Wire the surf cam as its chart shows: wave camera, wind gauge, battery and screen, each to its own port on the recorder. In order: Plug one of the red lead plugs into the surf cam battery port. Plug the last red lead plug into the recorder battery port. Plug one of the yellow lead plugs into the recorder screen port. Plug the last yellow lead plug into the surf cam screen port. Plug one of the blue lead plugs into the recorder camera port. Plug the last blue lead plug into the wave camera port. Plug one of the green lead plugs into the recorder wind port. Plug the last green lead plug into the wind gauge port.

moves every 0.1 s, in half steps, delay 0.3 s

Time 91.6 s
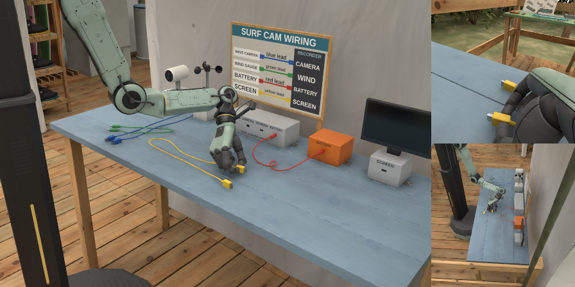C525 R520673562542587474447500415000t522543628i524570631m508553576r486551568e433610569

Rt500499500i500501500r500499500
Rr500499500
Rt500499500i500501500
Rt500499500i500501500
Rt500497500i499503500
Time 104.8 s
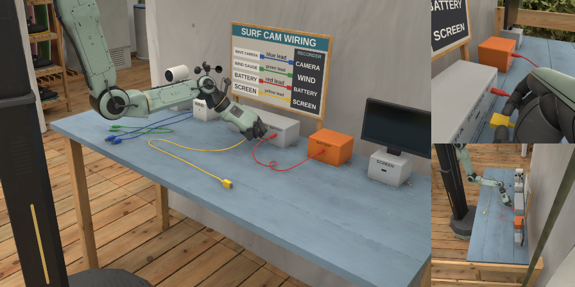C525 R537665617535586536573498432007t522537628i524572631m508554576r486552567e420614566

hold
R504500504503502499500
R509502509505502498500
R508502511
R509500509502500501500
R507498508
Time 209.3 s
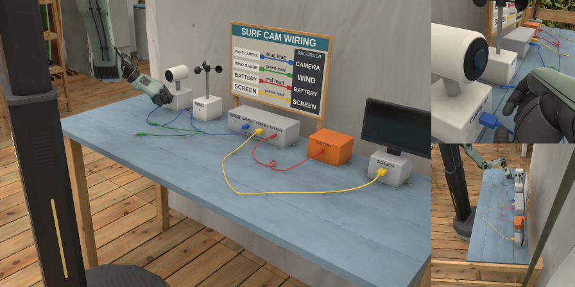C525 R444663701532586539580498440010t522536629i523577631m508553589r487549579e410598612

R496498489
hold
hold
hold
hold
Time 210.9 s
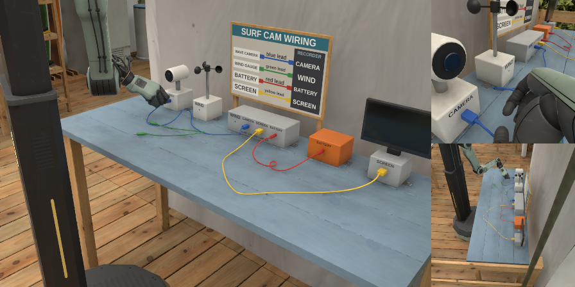C525 R441661694527584547588498452010t522536629i523577631m508552590r487549579e410606594

R521500511 B488500500
R523500512 B487500500
R526498515 B485500500
R526498515 B485500500
R527498513 B485500500
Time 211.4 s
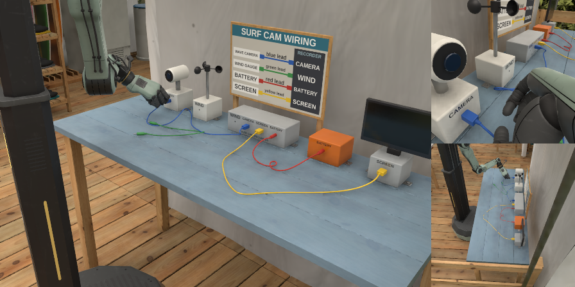C525 R441661694527584547588498452010t522536629i523577631m508552590r487549579e407605594

R527500513 B485500500
R525500512 B486500500
R523500512 B487500500
R521500511 B488500500
R518500509 B490500500
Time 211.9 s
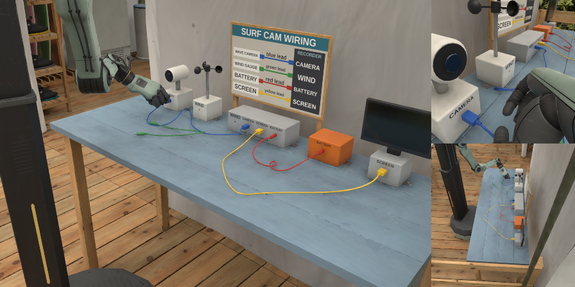C525 R441661694527584547588498452010t522536629i523577631m508552590r487549579e402604594

R514500507 B492500500
R511500505 B494500500
hold
R502500501
R502500501
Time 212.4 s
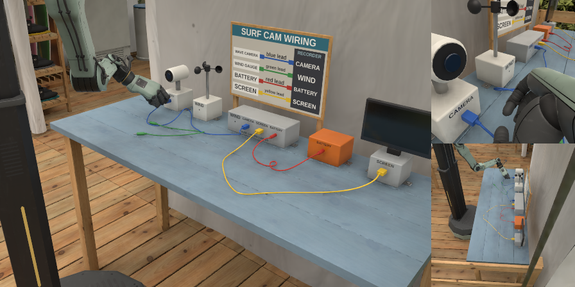C525 R441661694527584547588498452010t522536629i523577631m508552590r487549579e398603594

hold
hold
hold
R498500481503482499500
R496500462508464497500
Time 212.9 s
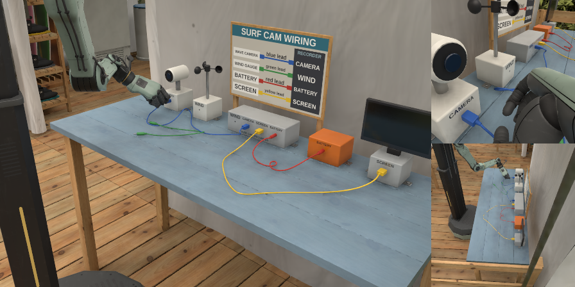C525 R442661694527584547588498452010t522536629i523577631m508552590r487549579e398602594

R495498453511458496500
R497496452511454496500
R500498451513452497500
R501500453513452500500
R502500461513458500500
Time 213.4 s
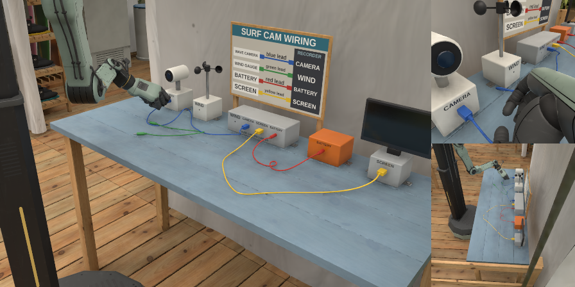C525 R440661688518582555596499471010t522536629i523577631m508552590r487549579e398608576

R502498465511462501500
R501498467511464501500
R501500471509468500500
R501500476506474501500
R502500479504478502500
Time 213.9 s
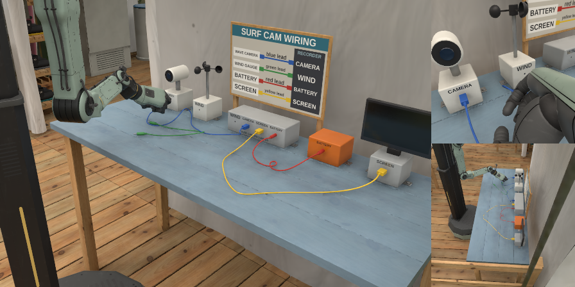C525 R439660677492576565599499513010t522536629i523577631m508552590r487549579e397611549

R502502479502478501500
R503500481504478502500
R503500481504478502500
R501502480502476501500
R501504480498476499500
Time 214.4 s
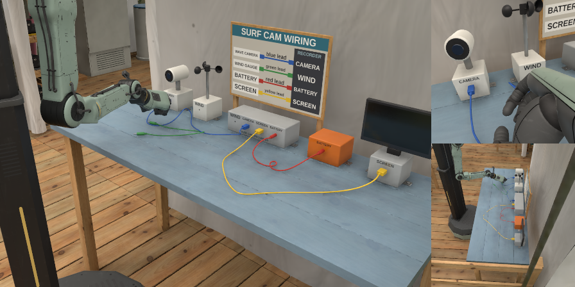C525 R439660670474572564592499538010t522536629i523577631m508552590r487549579e393611540

R501504480498474499500
R499502479498472499500
R500502478496472498500
R500506473495466497500
R501506467496456496500
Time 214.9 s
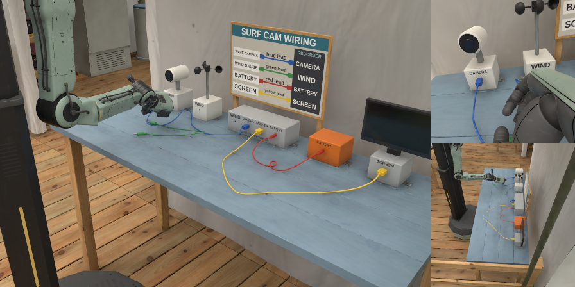C525 R438660664460572557581499558010t522536629i523577631m508552590r487549579e391611541

R499506462496448494500
R497508456495440493500
R497510452493436492500
R497510452493436492500
R497510456496440491500
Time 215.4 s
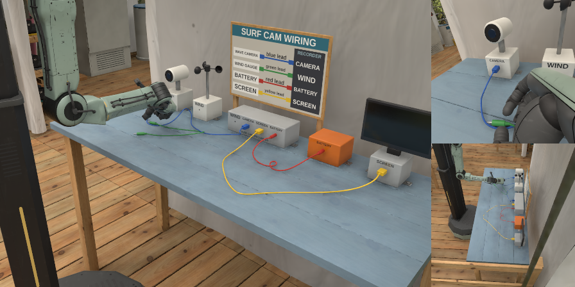C525 R437662655445575537555498584010t522536629i523577631m508552590r487549579e394611548

R498506468496454494500
R497504479497472496500
R498502490496486498500
hold
R500500500
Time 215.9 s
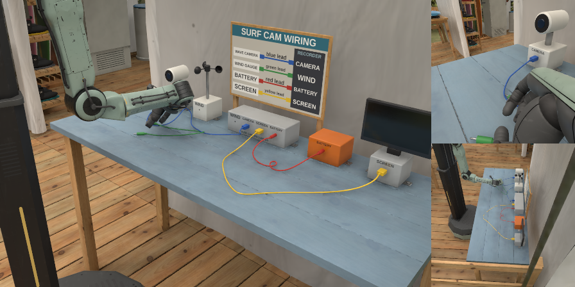C525 R436664642441580503504499600010t522536629i523577631m508552590r487549579e406611557

hold
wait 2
R500502500
hold
hold
R499502502
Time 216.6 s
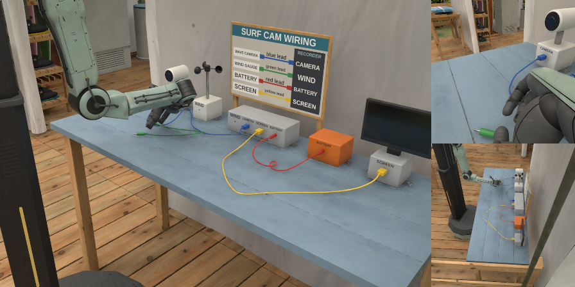C525 R436664640441581499498500600010t522536629i523577631m508552590r487549579e407611559

R491508500500498496500
R481516497501496489500
R473526496502494487500
R470532494502494487500
R479532496501498489500
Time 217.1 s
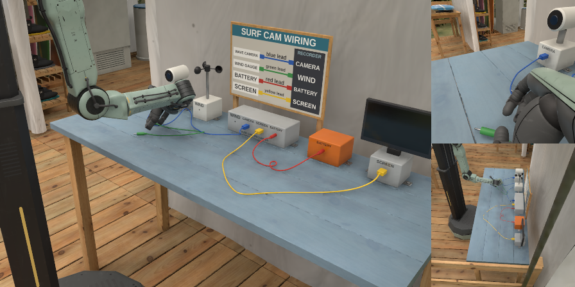C525 R435666640443582498496500600010t522536629i523577631m508552590r487549579e407611558

R489526499
R496518500500500500500
R500510500
R502504501
hold
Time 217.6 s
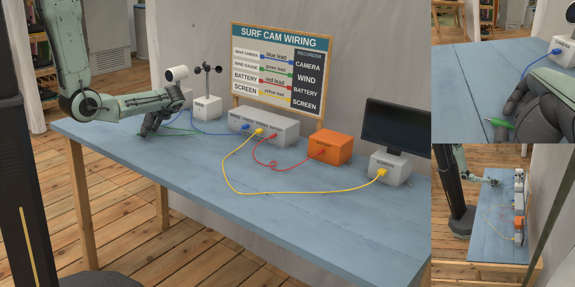C525 R429674639450587497494500600010t522536629i523577631m508552590r487549579e402611555

hold
Rt500501500i500498500
Rt500504500i501495500
Ri501495500
Rt500503500i501494500
Ri500495500
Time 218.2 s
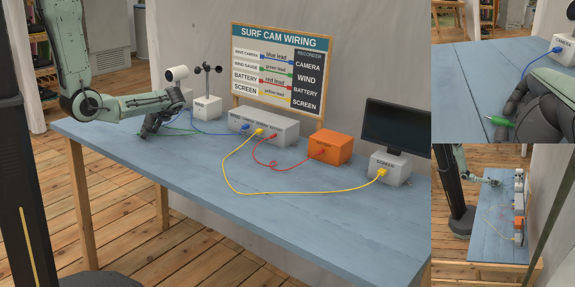C525 R430675640450587497493500600009t522536629i523576631m508552590r487549579e402611555

Rt500501500i500495500
Rt500503500i501494500
Rt500504500i500497500
Rt500502499i500498498
Rt501505497i501495496m500500497r500500498
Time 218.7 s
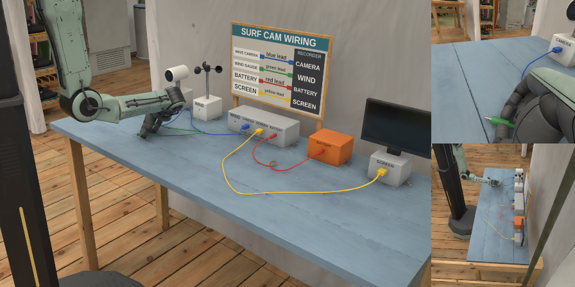C525 R430675640450587497493500600001t522540629i524568631m508552590r487549579e402611555

Rt501509495i502490494m500500496r500500496
Rt501510495m500500496
Rt501511495i502489494m500500496r500500497
Rt501507497i502492496m500500496r500500497
Rt501505498i501495497m500500496r500500497
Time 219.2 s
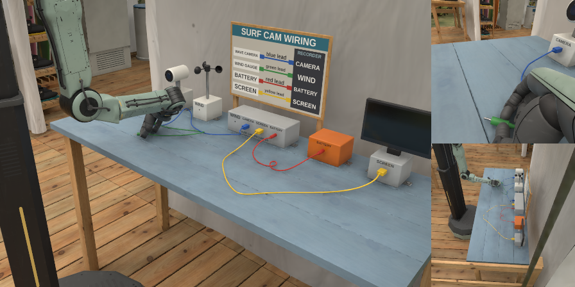C525 R430675640450587497493500600000t522542628i525566631m508552586r487549576e402611555

Rm500500496r500501497
Rm500500496r500501497
R500498500m500500497r500501497
R500490500m500501497r500501497
R501478498
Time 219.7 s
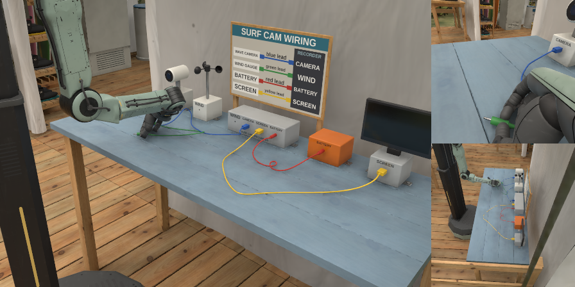C525 R430675640450587497493500600000t522542629i525566631m508553580r487549572e402611555

R514464498501504503500r500501498
R533456496500512504500
R563460491500522509500
R592466485501532516500t501506497i501493497r500501500
R612472482502540519500t501507497
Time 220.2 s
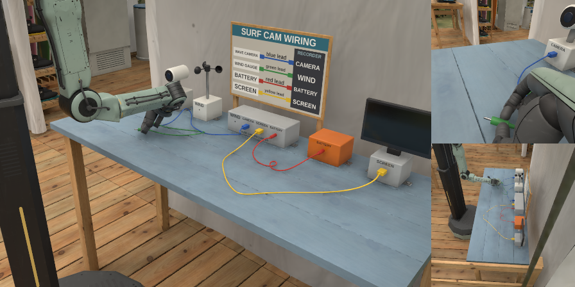C525 R432669639449586499496499600000t522542629i525566631m508554576r487551568e402611555

R619478481503544517500t501508496i502491495
R608482480502546514500t501509496
R591486483502546510500t501510495i502490494
R567494486501548503500t501511495i502489494
R547500490497550496500t501512495
